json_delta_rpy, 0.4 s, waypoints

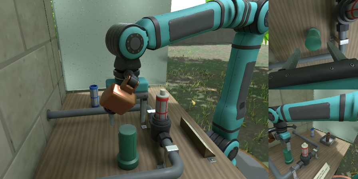R 572 85 167, 0 0 -100, -98 18 0, 79. Camera 718 520 452, -33 -86 -38, -93 36 0

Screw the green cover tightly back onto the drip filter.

{"arm": {"position": {"x": -1.2, "y": -1.5, "z": -79.1}, "rotation": {"roll": 0.0, "pitch": 0.1, "yaw": -0.1}}}
